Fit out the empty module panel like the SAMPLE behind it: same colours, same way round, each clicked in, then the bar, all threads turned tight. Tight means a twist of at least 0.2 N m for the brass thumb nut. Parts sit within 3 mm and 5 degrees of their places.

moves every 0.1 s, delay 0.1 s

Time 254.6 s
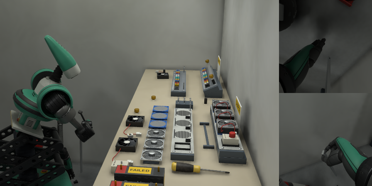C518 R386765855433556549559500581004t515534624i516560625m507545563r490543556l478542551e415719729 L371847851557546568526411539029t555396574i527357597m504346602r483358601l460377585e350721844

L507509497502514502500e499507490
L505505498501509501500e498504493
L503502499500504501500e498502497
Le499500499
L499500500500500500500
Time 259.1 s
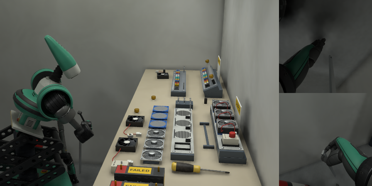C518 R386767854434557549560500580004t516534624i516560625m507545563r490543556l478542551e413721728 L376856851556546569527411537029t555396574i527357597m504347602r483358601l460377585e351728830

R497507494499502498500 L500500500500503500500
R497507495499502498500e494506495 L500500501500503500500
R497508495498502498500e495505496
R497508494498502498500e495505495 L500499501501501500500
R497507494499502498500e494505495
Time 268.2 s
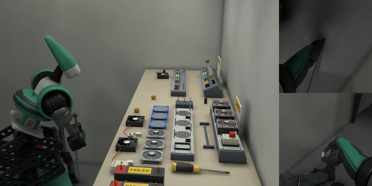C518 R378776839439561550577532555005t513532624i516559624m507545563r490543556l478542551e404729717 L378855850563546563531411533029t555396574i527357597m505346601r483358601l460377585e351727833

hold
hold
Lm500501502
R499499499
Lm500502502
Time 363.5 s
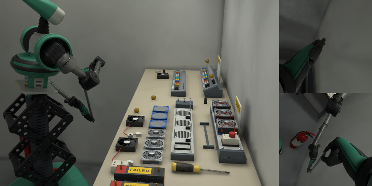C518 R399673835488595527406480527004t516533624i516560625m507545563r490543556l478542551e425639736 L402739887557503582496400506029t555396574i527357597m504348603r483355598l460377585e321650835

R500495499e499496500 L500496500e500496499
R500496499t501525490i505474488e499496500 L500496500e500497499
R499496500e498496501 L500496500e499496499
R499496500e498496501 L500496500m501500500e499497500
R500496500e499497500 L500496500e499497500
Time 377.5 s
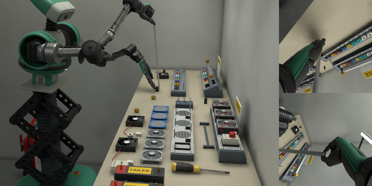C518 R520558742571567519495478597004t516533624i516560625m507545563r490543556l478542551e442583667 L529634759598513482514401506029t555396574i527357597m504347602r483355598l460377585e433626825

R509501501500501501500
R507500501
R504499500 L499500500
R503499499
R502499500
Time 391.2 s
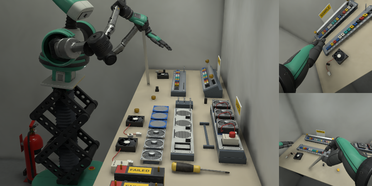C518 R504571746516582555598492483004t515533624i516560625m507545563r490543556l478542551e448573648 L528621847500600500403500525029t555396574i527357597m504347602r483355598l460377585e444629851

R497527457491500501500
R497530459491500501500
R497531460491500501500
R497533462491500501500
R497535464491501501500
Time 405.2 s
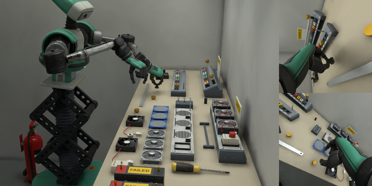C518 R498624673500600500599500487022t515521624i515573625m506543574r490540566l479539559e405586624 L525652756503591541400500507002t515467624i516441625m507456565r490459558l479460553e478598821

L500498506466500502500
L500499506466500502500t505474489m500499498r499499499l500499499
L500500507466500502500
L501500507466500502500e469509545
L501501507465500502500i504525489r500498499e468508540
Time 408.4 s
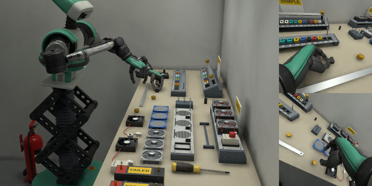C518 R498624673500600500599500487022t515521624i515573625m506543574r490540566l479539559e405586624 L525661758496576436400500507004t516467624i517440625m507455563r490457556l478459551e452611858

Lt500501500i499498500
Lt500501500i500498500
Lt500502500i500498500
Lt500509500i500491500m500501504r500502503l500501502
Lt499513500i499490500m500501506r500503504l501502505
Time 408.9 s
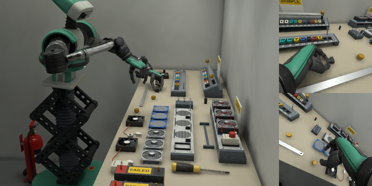C518 R498624673500600500599500487022t515521624i515573625m506543574r490540566l479539559e405586624 L525661758496577436400500507008t516469624i517437626m507455563r490457556l478459551e452611858

Lt499513500m500500507r500502506l500501504
Lt498510500m500500506r500501503
Lm500500505r500500502l500500502
Lm500500504r500500502
L500498500t499501500
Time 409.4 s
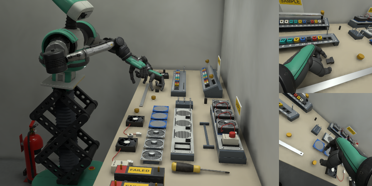C518 R498624673500600500599500487022t515521624i515573625m506543574r490540566l479539559e405586624 L525661758496576436400500507027t515484624i516428626m507456573r490460562l478460557e452611858

L500496500t498499501r500500502l500500502
L500490500501500500500t499497501r500500502
L500484500503500500500t500495500r500500502
L500481499508500499500t501496500r500500502l501500501
L499482498515500499500
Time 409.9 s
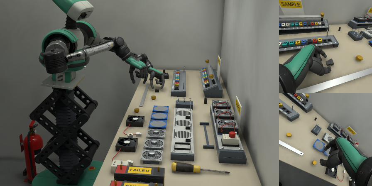C518 R498624673500600500599500487022t515521624i515573625m506543574r490540566l479539559e405586624 L525656758496580440400500507023t514480624i516427626m507456574r490460565l478460559e453609858

L499483496522500499500
L499485495528500499500
L500487495530500499500e530486472
L500488495529500499500e530483469
L500491496525500499500e524487472
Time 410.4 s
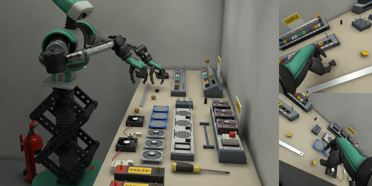C518 R498624673500600500599500487022t515521624i515573625m506543574r490540566l479539559e405586624 L525649758499598482400500507022t515479625i516427626m507456574r490460566l479460559e466602847

L499493497518500499500
L500496499510500499500
L500498500504500500500
hold
hold
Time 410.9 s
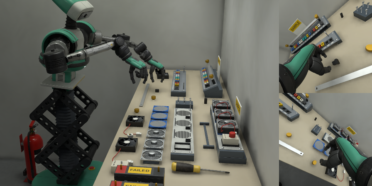C518 R498624673500600500599500487022t515521624i515573625m506543574r490540566l479539559e405586624 L525647758500600500400500507022t515479625i516427626m507456574r490460566l479460559e470600840

hold
R506501502 L499500497505501500500
R512502504 L499501494510501499500
R517504505500499500500 L499502489518502498500
R520505506 L499502486525502498500
R519505506500499500500 L498502484529503498500
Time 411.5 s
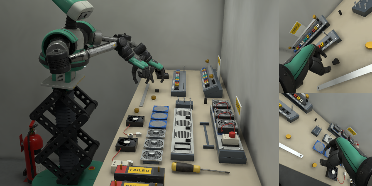C518 R503625675500600500599500488022t515521624i515573625m506543574r490540566l479539559e412587626 L525648755502598519400500509022t515479625i516427626m507456574r490460566l479460559e475598829

R515503505 L498502484529503498500e514489449
R508501503 L498502488522502498500e509491459
L498501493515501498500
L499501498
hold
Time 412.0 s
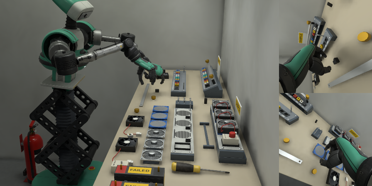C518 R508627676500600500599500489022t515521624i515573625m506543574r490540566l479539559e416588627 L525648751507584554401500513022t515479625i516427626m507456574r490460566l479460559e479595812

L500499500500500500500
R500500500
L500500500
L500504500
L500508501
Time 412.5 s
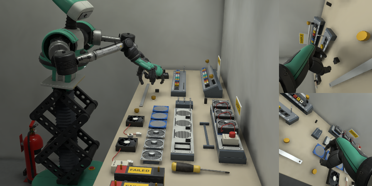C518 R508627676500600500599500489022t515521624i515573625m506543574r490540566l479539559e416588627 L525648751507583556401500513022t515479625i516427626m507456574r490460566l479460559e479595811

L501513501
L501516501
L501517501
L500516501
L500514500
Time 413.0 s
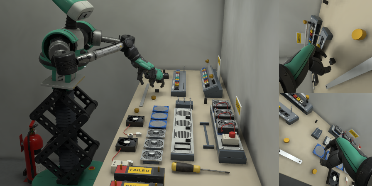C518 R508627677500600500599500489022t515521624i515573625m506543574r490540566l479539559e416588627 L525656751507583556401500513022t515479625i516427626m507456574r490460566l479460559e479599810

L500511500
L500508500
L500505500
hold
L499501500
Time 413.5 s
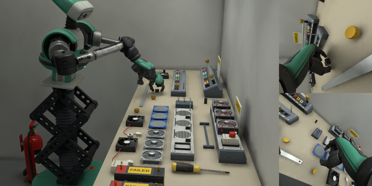C518 R508627677500600500599500489022t515521624i515573625m506543574r490540566l479539559e416588627 L525661751507583555401500513022t515479625i516427626m507456574r490460566l479460559e478601810

hold
hold
L500499500t500497500i499503500
Lt500495500i499505500
Lt500495500i500506500
Lt500495500i500506500
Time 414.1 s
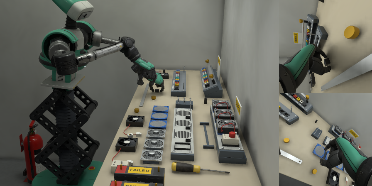C518 R508627677500600500599500489022t515521624i515573625m506543574r490540566l479539559e416588627 L525661751507583555401500513019t515477625i515430626m507456574r490460566l479460559e478601810

Lt500495500i500506500
Lt500495500i500506500
Lt500495500i501506500
Lt500494498i501507498
Lt502484495i503517494m500500497r500500498l500500498
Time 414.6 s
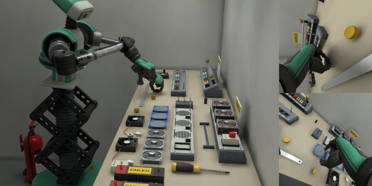C518 R508627677500600500599500489022t515521624i515573625m506543574r490540566l479539559e416588627 L525661751507583555401500513010t515471625i515437626m507456574r490460566l479460559e478601810

Lt503474490i505526489r500500497
L500499500t503471489i505527488m500500497l501500497
L500495500t503471489i505528488m500500497r500500497
L500489500m500500497r500500497l501499498
L500482501498500500500m500500497l500500498e502489505
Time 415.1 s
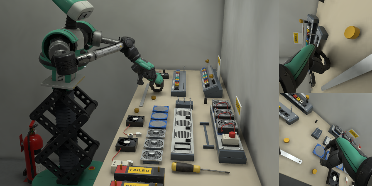C518 R508627677500600500599500489022t515521624i515573625m506543574r490540566l479539559e416588627 L525659751507583555401500513008t515470624i516438626m507456570r490460562l479460556e478601810

L500478501495500500500m500500497r500500497l500500498
L500480503487500502500
L501486504478500503500t505472489m500500497r500499497l500499498
L501492507471500503500
L501496507467500504500m500500497r500499498l500499498
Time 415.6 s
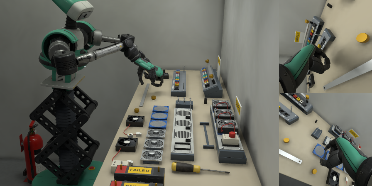C518 R508627676500600500599500489022t515521624i515573625m506543574r490540566l479539559e416588627 L525651751505594535401500513007t514470624i517438626m507456566r490459558l479459553e477599824

L501499508465500504500e477511552
L501500507464500504500m500499498r499499499e473511550
L500500507463500504500e470512546
L500502507464500504500
L501503507464500504500t505472489r500499499l500499499
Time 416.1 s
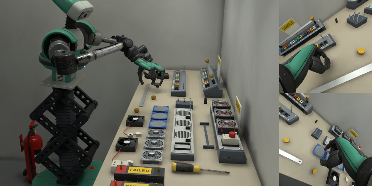C518 R508627677500600500599500489022t515521624i515573625m506543574r490540566l479539559e416588627 L525651752496596472401500513008t515470624i517438626m507455563r490458557l478459552e463605849

L501504506465501504500
L501508505470500503500
L500512504478500502500
L500513502487500502500
L500511501494500501500
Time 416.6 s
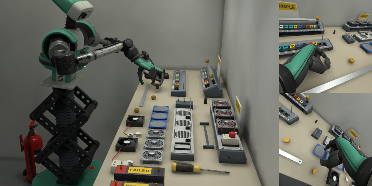C518 R508627677500600500599500489022t515521624i515573625m506543574r490540566l479539559e416588627 L525653753490570429401500513008t516470624i517438626m507455563r490458556l478458551e453611858

L500507500
hold
hold
hold
hold
L500502500
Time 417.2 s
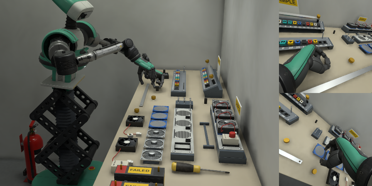C518 R508627677500600500599500489022t515521624i515573625m506543574r490540566l479539559e416588627 L525656753490568427401500513008t516470624i517438626m507455563r490458556l478458551e453611857

L500503500
L500505500t506472489r500499500
L500505500
L500505500
L500504500
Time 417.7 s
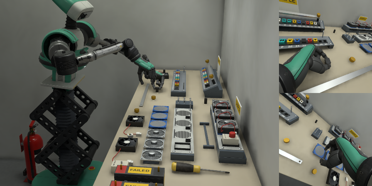C518 R508627677500600500599500489022t515521624i515573625m506543574r490540566l479539559e416588627 L525658753490568427401500513008t519470624i517438626m507455563r490457556l478458551e452612857

L500504500
L500500500
Lt501472489
hold
hold
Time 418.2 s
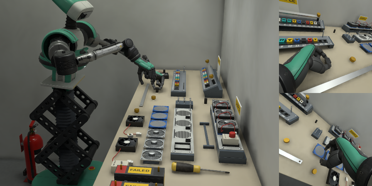C518 R508627677500600500599500489022t515521624i515573625m506543574r490540566l479539559e416588627 L525658753490568427401500513008t520470624i517438626m507455563r490457556l478458551e453613857

hold
hold
L500500500t500476491i503525489
Lt500490497i501511496
Lt500501500i501500500
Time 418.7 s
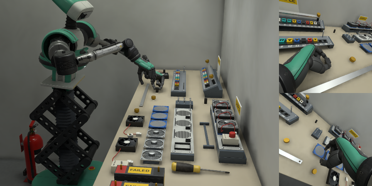C518 R508627677500600500599500489022t515521624i515573625m506543574r490540566l479539559e416588627 L525658753490568427401500513008t519470624i515438626m507455563r490457556l478458551e453612857

Li501499500
Lt500501500i500498500
Lt500501500i500498500
Lt500504500i501495500m500500501
Lt498509500i500491500m500501505r500500503l500501501
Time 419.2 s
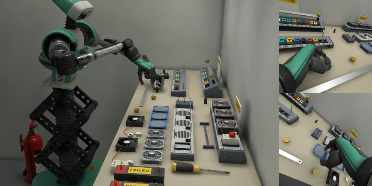C518 R508627677500600500599500489022t515521624i515573625m506543574r490540566l479539559e416588627 L525659753490568427401500513013t519473625i517434626m507455563r490457556l478458551e452613857

Lt497507500i499493500m500502507r500502506l501502505
Lt496503500m500502508r500501504l501503505
Li499499500m499500506r500502505l501502505
L500497500m499500504r500501504l500500503
L500494500r500502503l500500503
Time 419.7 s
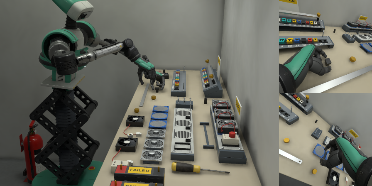C518 R508627677500600500599500489022t515521624i515573625m506543574r490540566l479539559e416588627 L525658753490568427401500513022t515479625i516427626m506457573r490459563l479461557e453612857

L500489500r500500502
L499485500502500499500m500499501r500500502
L499483499508500499500i499500500l500500501
L499483498514500499500
L500484497520500498500
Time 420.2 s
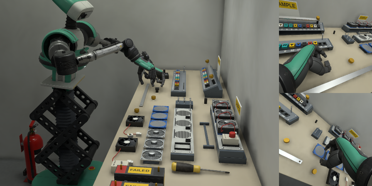C518 R508627677500600500599500489022t515521624i515573625m506543574r490540566l479539559e416588627 L525651753491575434401500513022t515479625i515427626m506456574r490460566l478461559e454610857

L500487497526500497500
L499488496529500496500
L499489495529499497500
L499490495528499497500e527484471
L499491496526500497500
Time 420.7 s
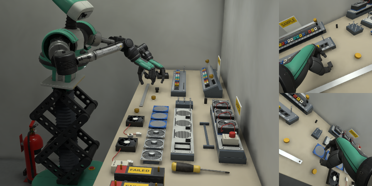C518 R508627677500600500599500489022t515521624i515573625m506543574r490540566l479539559e416588627 L525646753497597477401500513022t515479625i515427626m506456574r490460566l478461559e466604846

L500494497521500498500
L499497498514500499500
L500498499507500499500
L500499500
hold
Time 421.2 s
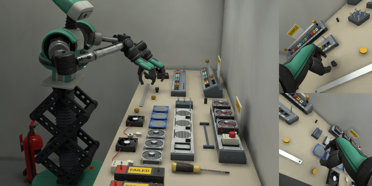C518 R508627677500600500599500489022t515521624i515573625m506543574r490540566l479539559e416588627 L525644753500600500401500513022t515479625i515427626m506456574r490460566l478461559e471600838

hold
R503501493500505500500 L499500500500505500500t500498500i500504500
R506502484501512500500 L499500500500511500500t500495499i500506499
R510504471501521500500 L500499499500520500500t501486497i502514497m500500498r500500498l501500498
R514506459501529500500 L500499499500528500500t500497499i500504499m500500501r500501500l501500500
R516508449502536499500 L500499500500534500500t500502501i500497501m500500501r500500501
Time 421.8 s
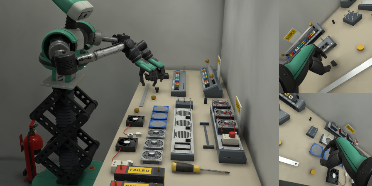C518 R511628668500600501594500467022t515521624i515573625m506543574r490540566l479539559e417589627 L525644752500600500406500533009t516471623i516436624m506456573r490460565l479461558e469600842

R515508443502539499500 L500499499500538500500r500500501l500500501e494494512
R511508441502541499500 L500499499500540500500i499497501
R507509441501542498500 L500498499500540500500i499499500
R503509443500543498500 L499499499500541500500
R498509444500542498500e514502506 L499499499500541500500
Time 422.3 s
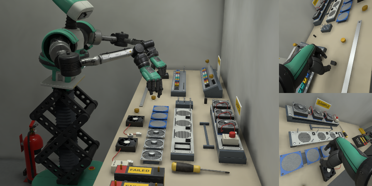C518 R517632641504600503556501417022t515521624i515573625m506543574r490540566l479539559e421590629 L525644752500600500443500582017t515476625i515431626m506456574r490460566l479461559e468598845

R493509447501542498500e511500505 L499500499500537500500
R489509448500542498500e512501506 L499499499499532500500
R484509452500542498500e512502506 L500499499500524500500
R480509455499542498500 L500499500500516500500
R476509459499542499500 L499500500500508500500
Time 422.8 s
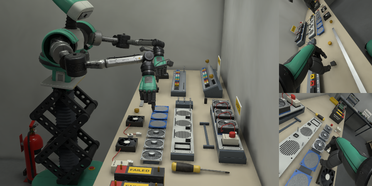C518 R511638611509600499475501403022t515521624i515573625m506543574r490540566l479539559e428592632 L525644752500600500502500600017t515476625i515431626m506456574r490460566l479461559e472600836

R473509462499542499500 L499499500500503500500
R469509465499542499500 L500500500
R468509468498541499500
R468508471498538499500
R472507476499534499500
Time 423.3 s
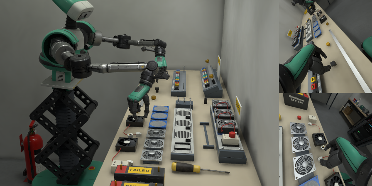C518 R496642592507599490415500447022t515521624i515573625m506543574r490540566l479539559e433594635 L525644752500600500507500600017t515476625i515431626m506456574r490460566l479461559e472601836

R478505483499525500500e508497505
R486503490499516500500e506495503
R493500495499508500500
hold
hold
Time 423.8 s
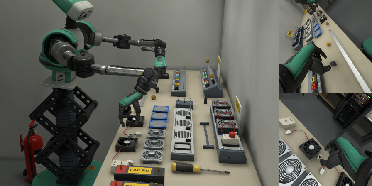C518 R487644586503599486402500478022t515521624i515573625m506543574r490540566l479539559e436593637 L525644752500600500507500600017t515476625i515431626m506456574r490460566l479461559e472601836

R500500500
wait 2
R500504500 L500504500
R499510500 L499509500
R499517501 L499516500
R500521501 L500520500
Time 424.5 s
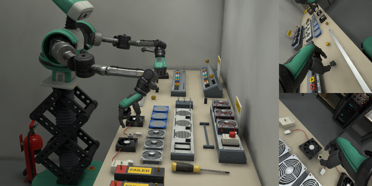C518 R487647585503599486402500478022t515521624i515573625m506543574r490540566l479539559e435595637 L525646752500600500507500600017t515476625i515431626m506456574r490460566l479461559e472602836

R500521501 L500521500
R500518500 L500518500
R500513500 L500513500
R499508500 L500508500
L499504500
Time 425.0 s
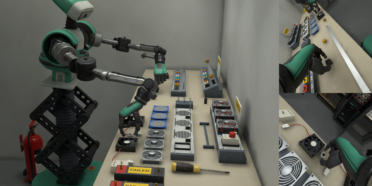C518 R487656586503599486402500478022t515521624i515573625m506543574r490540566l479539559e437598638 L525655752500600500507500600017t515476625i515431626m506456574r490460566l479461559e471605835

hold
hold
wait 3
R501499500
hold
hold
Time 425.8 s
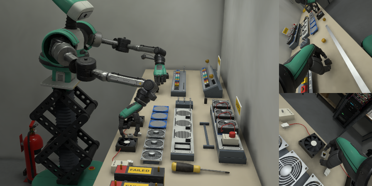C518 R487657586503599486402500478022t515521624i515573625m506543574r490540566l479539559e437598639 L525656751500600500507500600017t515476625i515431626m506456574r490460566l479461559e471606835

hold
R499500500t500502500i500499500 Lt500496500i500504500
Rt500504500i500496500 Lt500494500i500506500
Lt500494500i500506500
Rt500504500 Lt500495500i501506500
Rt500504500i500497500 Lt500495500i501506500
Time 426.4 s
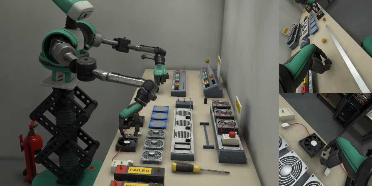C518 R487657586503599486402500478018t515524624i515570625m506543574r490540566l479539559e437598638 L525656752500600500507500600009t515471625i515436626m506456574r490460566l479461559e471606835

Ri499497500 Lt500499500i500503500
Rt499504500i499496500 Lt501492497i501508497m500500499r500500499
Rt500504500i500496500 Lt501485494i502515494m500500497r500500497l500500497
Rt499504500i500496500 Lt502479492i503520492l501500497
Rt500504500i500496500 Li503519493m500500497r500500497
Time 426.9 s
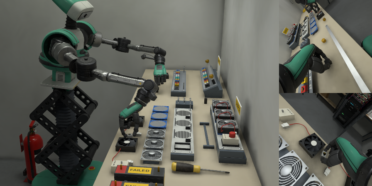C518 R487657586503599486402500478010t515529624i515566625m506543574r490540566l479539559e437598638 L525656752500600500507500600005t515468624i516440625m506456573r490460564l479461558e471606835

Rt500503499i500496499 Lm500500497r500500497l501499498
Rt501511497i502489497m500500498r500500498l500500498 Lm500500497r500500497l500500498
Rt502518494i503482494m500500497r500500497 Lm500500497r500500497l500500498
Rt502519493i503482493m500500497l501500497 Lm500500497r500500497l500500498
R500499501t502520493i503481493m500500497r500500497 L500499500
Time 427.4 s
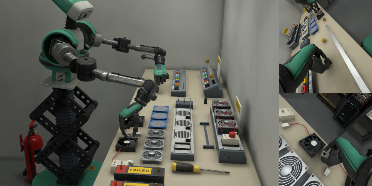C518 R487657586503599486402500478008t515531624i515564625m506544572r490540564l479539558e437598638 L525656752500600500507500600005t516468624i515440625m506456569r490460561l479461555e471606835

R500495501m500500497r500500497l501501498 L500495500m500500497r500499497l500499498
R500490500500499500500t502519494m500500497l500500498 L499489499
R504483500500497500500m500500497r500500497l500500498 L497479495500501500500m500500497l500499498
R509478501500494500500 L495471490500503500500t501481494m500500497r499499499e505486497
R517473507500488500500m500500497r500501497l500501498 L490466479500506500500
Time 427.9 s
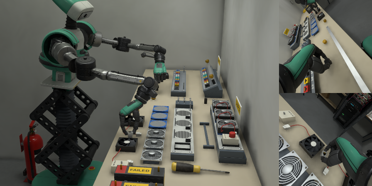C518 R488652586503599486403500475007t515531624i516564625m506544567r490540560l479540554e437596638 L524650750500600500508500600005t516468624i515439625m506456564r491459557l479459552e472603835

R523472514500482500500 L485466468500510500500
R524473525500477500500m500500497r500501498l500501498 L481472460500512500500t502481494r500498499l500499500
R518477536500475500500e483491487 L481480459500512500500
R507481547500477499500e476488483 L484490467500510500500
R496488554500480500500m500501499r500501499l500501499e475484484 L488496477500507500500
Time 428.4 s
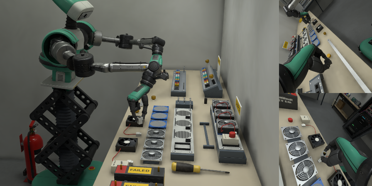C518 R499639598508599488419500442007t515531624i516564625m506544564r490541557l479541552e431591633 L516636733500600500526500596005t515468624i515439625m506456563r490457556l478458551e477598822

R489494553500484500500e477484487 L494499489
R486499548501487500500e483488491 L498500497500501500500
R488500535501491501500r499501499e490492495
R492500523501495501500e493494497
R496501510
